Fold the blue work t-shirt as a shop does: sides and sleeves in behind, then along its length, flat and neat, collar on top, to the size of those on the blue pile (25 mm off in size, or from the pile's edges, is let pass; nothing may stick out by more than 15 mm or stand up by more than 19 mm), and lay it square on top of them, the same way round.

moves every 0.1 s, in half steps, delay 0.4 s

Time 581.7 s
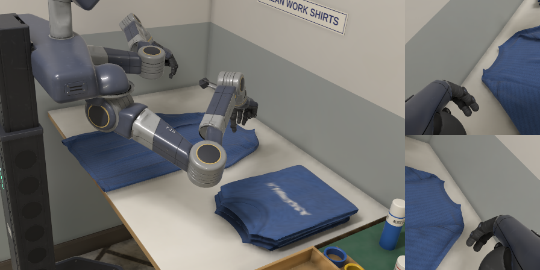C529 R541683605504599510544490589038t515520624i523574626m506573625r490540566l479539560e513661505 L472684706511599500401511495038t515480624i524427625m506427625r490460566l479461559e465646638

R490532493504478499500 L482532492499524496500e492486529
R492532494504476499500 L483532491499524496500e494490525
R493532493504476499500 L485532492499522496500e492490527
R492532494504478499500 L486532491499522496500e491488528
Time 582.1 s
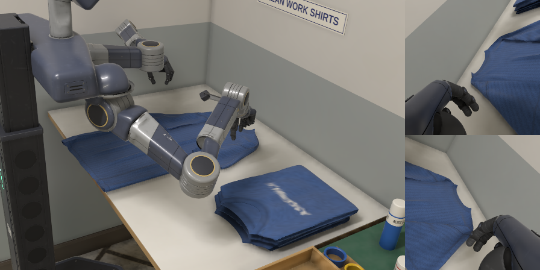C529 R540689603503599513529486595038t515520624i523574626m506573625r490540566l479539560e509667502 L469690705514599498402514512038t515480624i524427625m506427625r490460566l479461559e464642643

R490534495504478499500 L486532488499522496500e491490525
R492532497504478499500 L488532487499522496500e492492521
R490532498506480500500 L490532487499522496500e492498521
R489532500504482502500 L492530486497520497500e491494522
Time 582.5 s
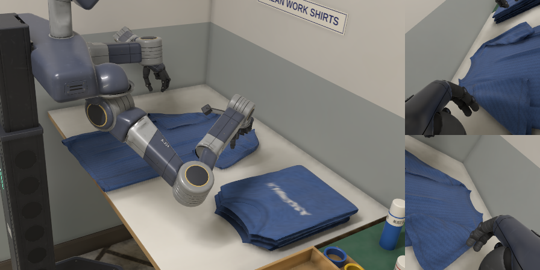C529 R539697602502599517512483598038t515520624i523573626m506573625r490540566l479539560e506673501 L466698703517598494406518528038t515480624i524427625m506427625r490460566l479461559e462639649

R490532501503482500500 L492530486499520499500e491490520
R490528501503484500500 L495526486500518497500e491492520
R490526501503484500500 L496524487497516497500e494498514
R491524503503486500500 L496522487497514497500e494502514
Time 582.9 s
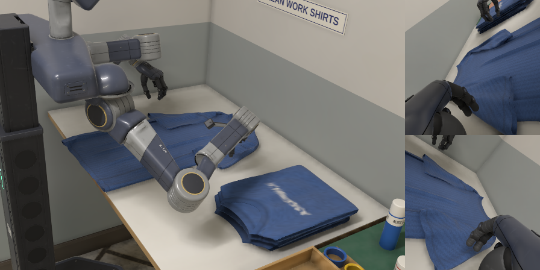C529 R537704602499598521496479598038t515520624i523574626m506573625r490540566l479539560e503679502 L464705700519598490413521544038t515480624i524427625m506427625r490460566l479461559e460638654

R493520501503490500500 L498518489499512499500e497510508
R496510501503494500500 L497508494
R497502500 L497502497
hold
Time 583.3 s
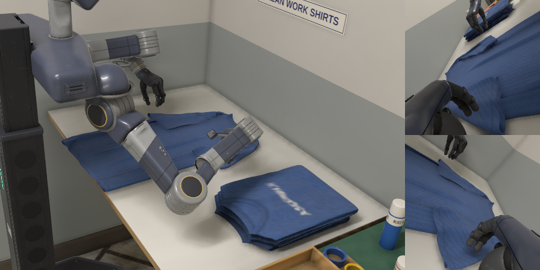C529 R535711602496597523484477596038t515520624i523574626m506573625r490540566l479539560e502683504 L463711697519597486420524555038t515480624i524427625m506427625r490460566l479461559e459636658

hold
R499498501496500498500 L499500501500500497500
R498500504493500498500 L496504501499500496500
R496502507492500497500 L496506501496500496500
R496506507490500498500 L496506501496500496500
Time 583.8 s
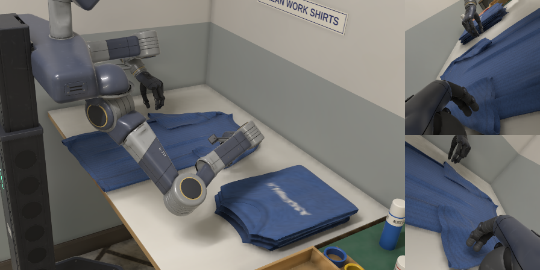C529 R535713603495597524481475595038t515520624i523574626m506573625r490540566l479539560e501685505 L463713695519597485422524558038t515480624i524427625m506427625r490460566l479461559e458637659

R496508507489500497500 L496508501496500496500
R496510507489500497500 L494510500496500493500
R495512510487500498500 L494512500496500493500
R497516508487500498500 L497512500496500496500
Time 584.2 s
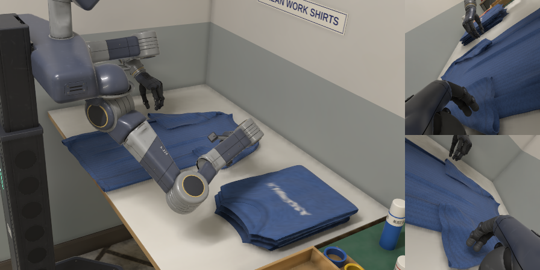C529 R535713603496598520480480596038t515520624i523574626m506573625r490540566l479539560e503683506 L463714696521596484422526557038t515480624i524427625m506427625r490460566l479461559e458638660

R496518507490500498500 L500512500497500497500
R496518507493500498500 L500512497
R497516506e507496507 L500510497
R497516503 L502510496
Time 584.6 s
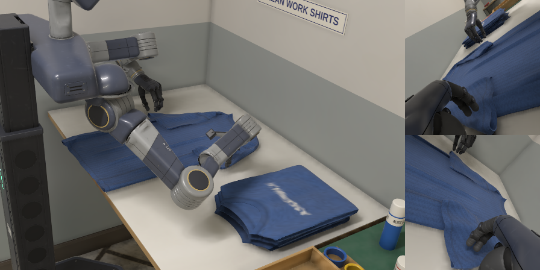C529 R534716605498599511480489597038t515520624i523574626m506573625r490540566l479539560e506680508 L462716696525595481424532556038t515480624i524427625m506427625r490460566l479461559e456641663

R499510501
hold
R497500500
hold
